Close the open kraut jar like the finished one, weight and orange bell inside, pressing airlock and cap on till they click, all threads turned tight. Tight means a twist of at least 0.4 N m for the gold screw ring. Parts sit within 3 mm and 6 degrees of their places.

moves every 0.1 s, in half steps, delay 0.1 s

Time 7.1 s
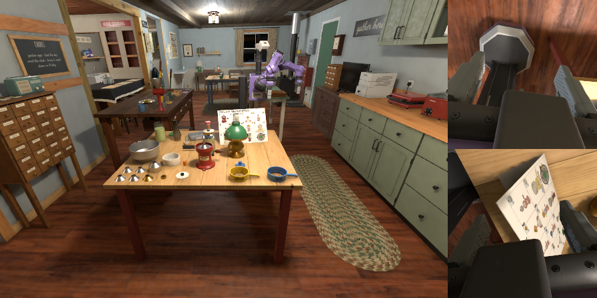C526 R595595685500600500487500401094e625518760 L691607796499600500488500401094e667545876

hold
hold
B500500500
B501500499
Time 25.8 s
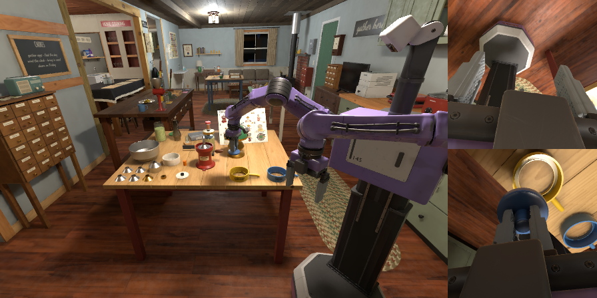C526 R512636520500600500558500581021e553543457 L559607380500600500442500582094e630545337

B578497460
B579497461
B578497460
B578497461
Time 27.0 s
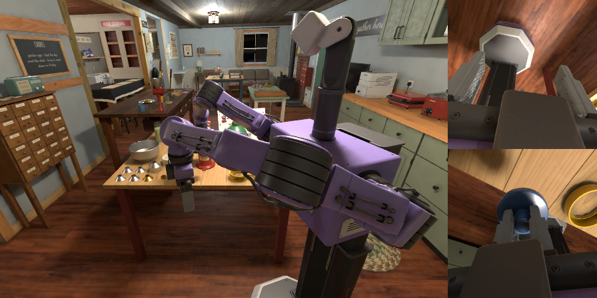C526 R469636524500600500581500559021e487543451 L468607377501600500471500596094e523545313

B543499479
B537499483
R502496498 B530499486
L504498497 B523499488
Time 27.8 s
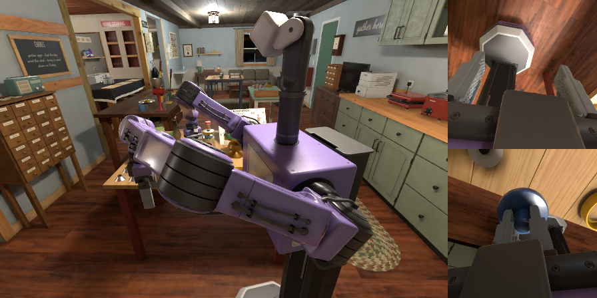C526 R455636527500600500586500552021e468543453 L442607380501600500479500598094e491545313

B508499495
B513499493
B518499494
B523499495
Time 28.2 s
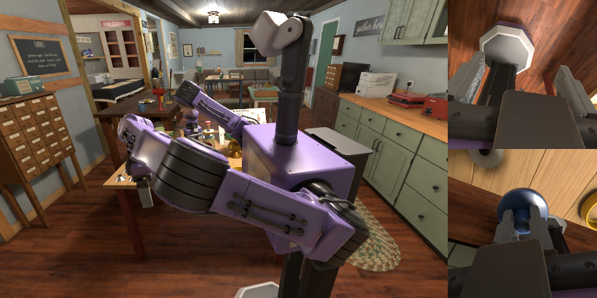C526 R455635528500600500586500550021e466543454 L441607381500600500481500598094e487545313

B528499495
B533500495
B537500494
B542500492
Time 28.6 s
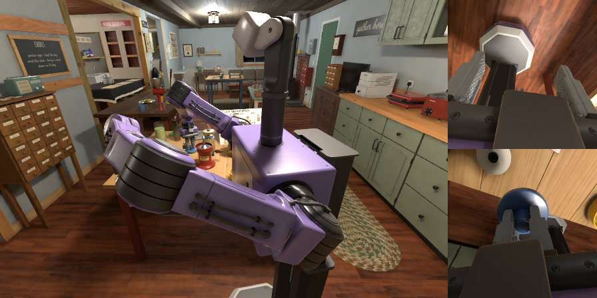C526 R449636529500600500588500548021e457543454 L429607383500600500484500599094e475545313

B546500489
B550500488
B553500486
B557500484
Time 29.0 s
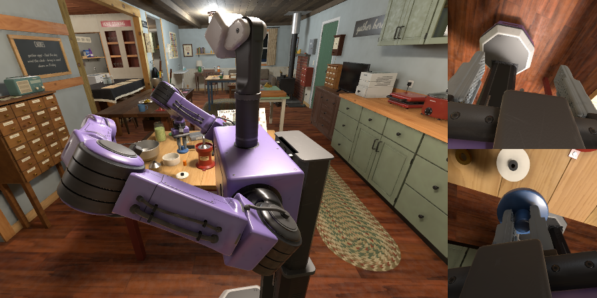C526 R436636529500600500589500545021e442543455 L411607384500600500487500599094e454545313

B561499483
B564499480
R500500502 B567499480
R500500502 B570499480
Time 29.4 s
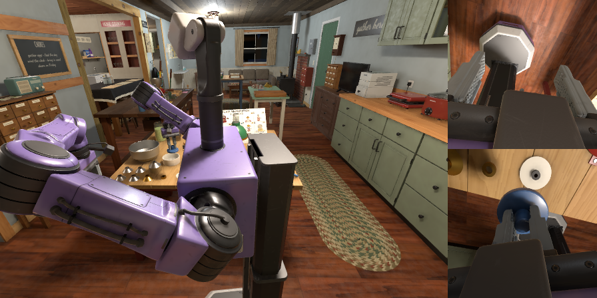C526 R420636532500600500592500540021e422543457 L388607388500600500492500600094e427545314

L500500500 B572499477
L500500500 B574499476
B576499476
B578499475
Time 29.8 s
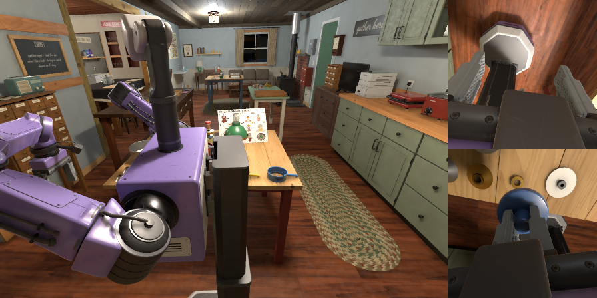C526 R401636535500600500594500534021e398543460 L360607394500600500499500600094e394545318

B579498473
B580498473
B581498474
B581498475
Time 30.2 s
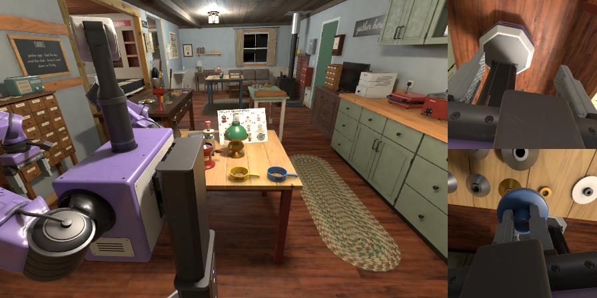C526 R381636541500600500596500527021e373543466 L329607403500600500506500600094e358545325

B581498473
B580498474
B580498475
B579498475
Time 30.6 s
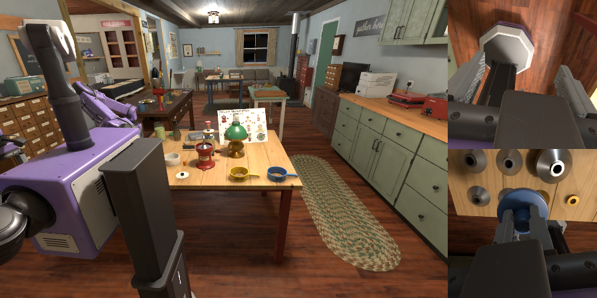C526 R360636548500600500598500520021e347543474 L299607414500600500513500599094e322545334

B578498475
B576498476
B575498476
B573498477
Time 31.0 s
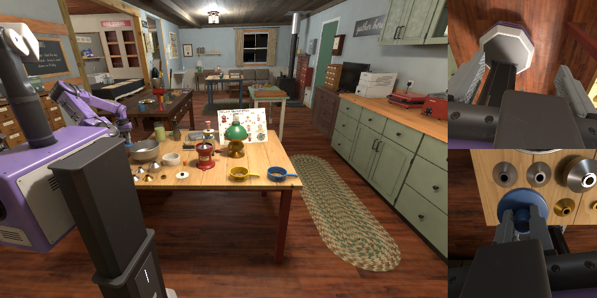C526 R341636557500600500599500513021e322543484 L270607428500600500520500598094e287545346

B570499478
B567499480
B565499480
B562499479
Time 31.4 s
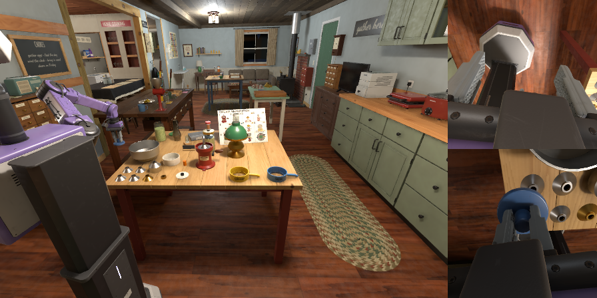C526 R324636566500600500600500507021e301543494 L245607441501600500526500596094e257545358

B558499481
B554499482
R500498498 B550499483
B546499485
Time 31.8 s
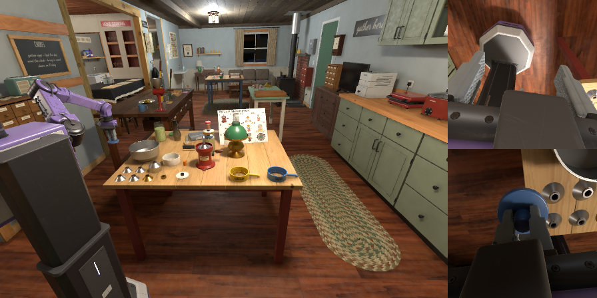C526 R310636574500600500600500501021e283543504 L225607454501600500532500595094e232545371

R500498498 B542499487
B538499489
B533499490
B529499492
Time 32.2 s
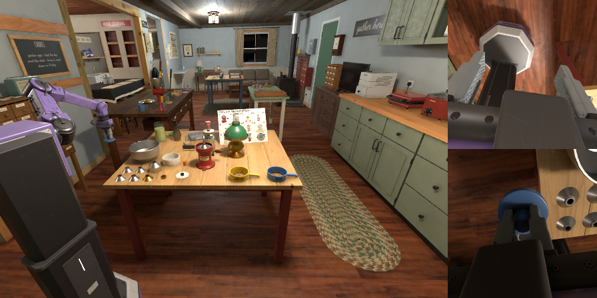C526 R301636580500600500600500497021e271543511 L211607464500600500536500593094e215545381

B524500494
B519500496
B514500496
B509500496
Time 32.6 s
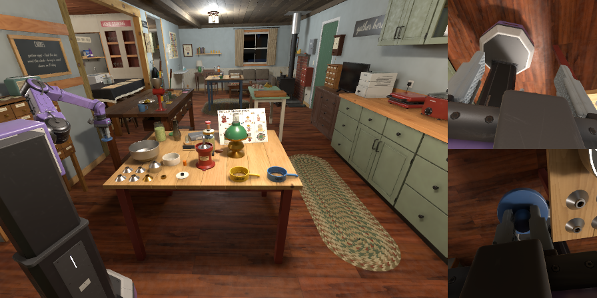C526 R295636584500600500600500495021e264543516 L202607470500600500537500593094e205545386

hold
hold
hold
B501500499
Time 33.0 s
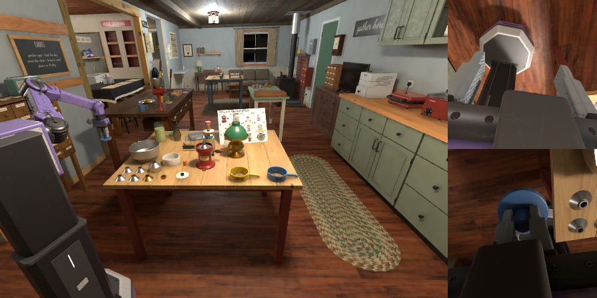C526 R293636585500600500600500495021e262543517 L200607471500600500538500593094e203545387

B504500496
B508500491
B513500484
B517500479
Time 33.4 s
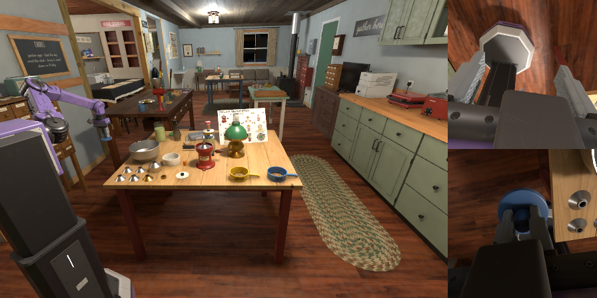C526 R294636585500600500600500494021e262543518 L200607472500600500539500592094e201545389

L500500502 B522500474
R500500500 B526499469
B531499463
R502500500 B534499458
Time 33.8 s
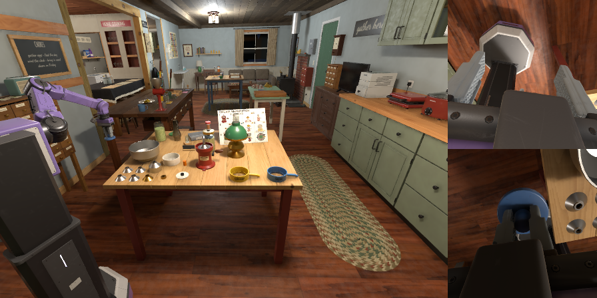C526 R300636589500600500599500486021e262543524 L198607483500600500545500589094e192545400

B539499454
B542498447
L500500502 B547498441
R500500502 B550497437
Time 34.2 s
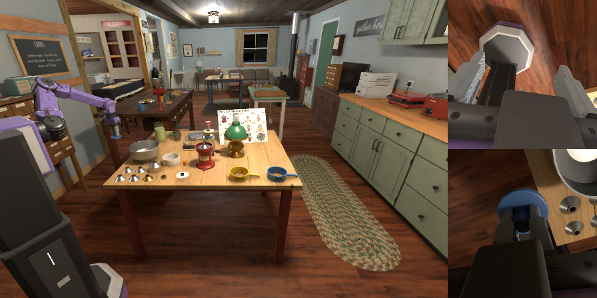C526 R308636593500600500597500476021e264543534 L194607499500600500555500584094e178545420

B553497434
R500500502 B556496430
B559496427
B562495423
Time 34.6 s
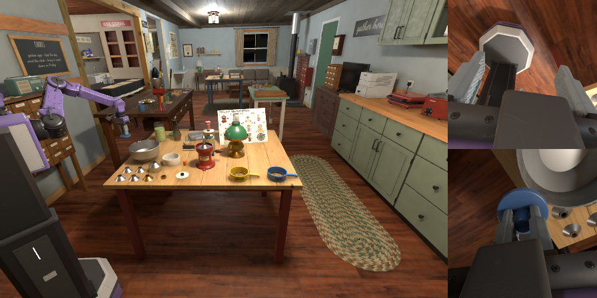C526 R324636598500600500590500456021e269543548 L194607530500600500571500571094e163545452

R502500500 B564495420
B567495418
B568495417
B570494413
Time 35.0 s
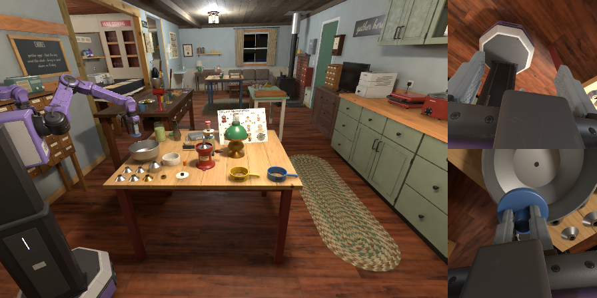C526 R341636600500600500580500439021e277543564 L199607558500600500583500555094e153545494

L502500500 B571494410
L504500499 B573493410
B573493410
B574493409
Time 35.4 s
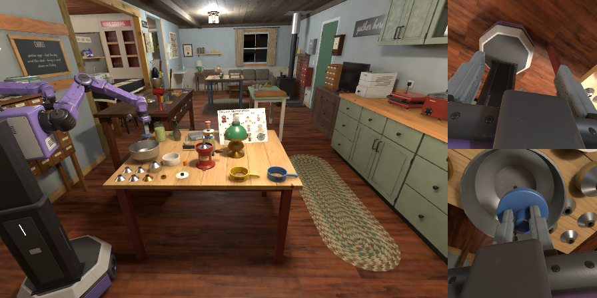C526 R361636597500600500562500422021e291543578 L214607592500600500594500533094e154545542

B574493410
B574493410
B573493410
B573493411
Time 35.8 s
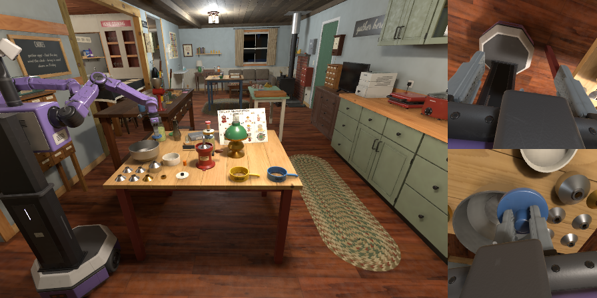C526 R384636588500600500536500407021e309543589 L242607626500600499600500504094e167545590

B572493412
B571493414
B569494417
B567494421
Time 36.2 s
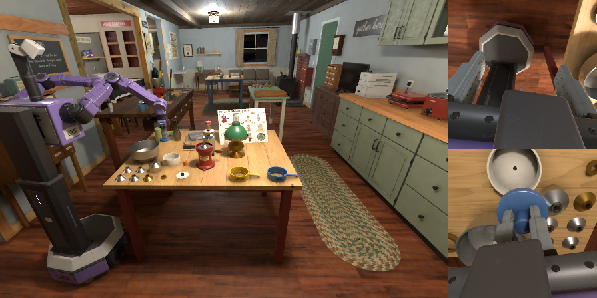C526 R401636574500600500511500401021e329543595 L274607648500600499598500478094e192545632

B565495423
B563495425
B561495429
B558496432
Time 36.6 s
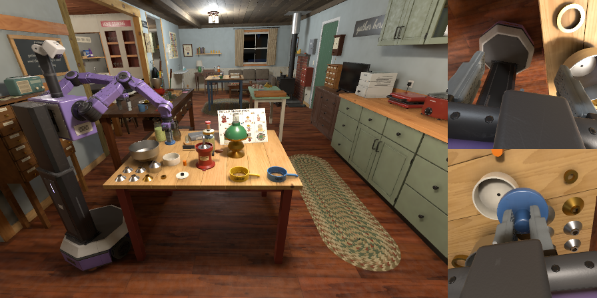C526 R413636559500600500488500401021e348543596 L306607660500600500590500456094e223545664

B554496437
R500498500 B551497441
B548497445
L498498498 B545498451
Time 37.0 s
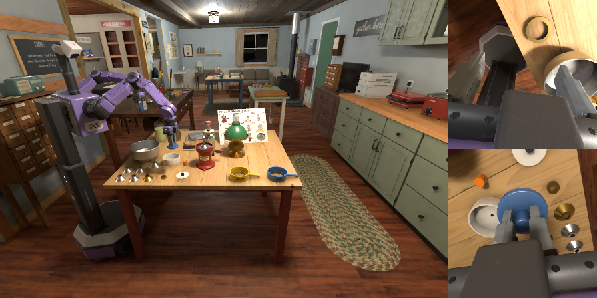C526 R420636544500600500468500405021e363543592 L336607664500600500579500439094e255545684

B540498454
B536499459
R498498500 B533499463
L496498499 B529499469
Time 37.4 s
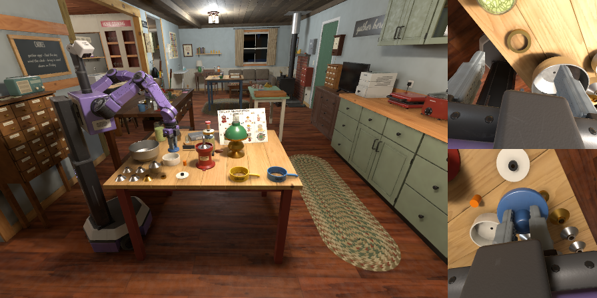C526 R424636532500600500454500411021e374543589 L358607664499600500569500428094e280545696

B524499473
B519500480
B515500484
R498496502 L496498501 B511500488
